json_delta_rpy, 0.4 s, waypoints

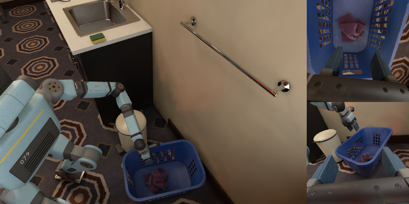R 458 -114 498, 41 91 -7, 91 -42 -2, 94. L 595 289 413, 34 2 -94, 42 -90 13, 60. Camera 799 -298 1721, -18 63 -76, 96 27 -1

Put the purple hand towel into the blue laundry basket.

{"done": true}
